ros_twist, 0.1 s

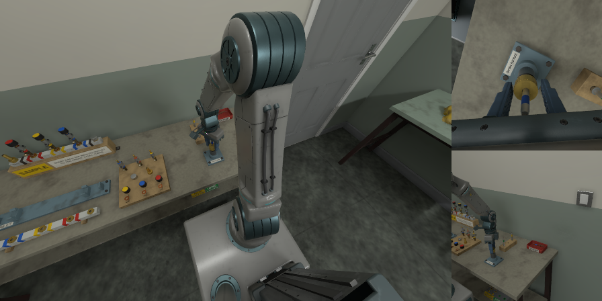R 434 -1 92, -1 0 -100, 86 51 -1, 42. Camera -8 121 663, 55 -24 -80, -40 -92 0

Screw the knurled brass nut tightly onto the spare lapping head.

twist: {linear: {x: 0.009, y: -0.003, z: -0.001}, angular: {x: 0.00, y: 0.01, z: 2.24}}
gripper: {position: 0.042}
